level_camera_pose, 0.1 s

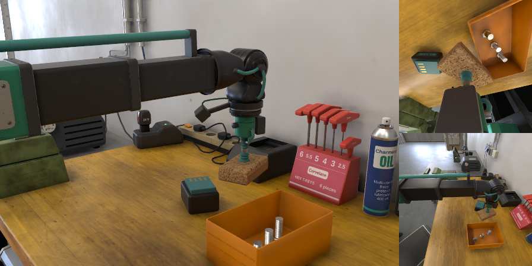R 90 286 797, 0 100 -1, 50 0 -87, 0. Camera 444, 0 27 96, 100 1 0
R522571449500600499550500413000

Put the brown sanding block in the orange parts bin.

R525572444
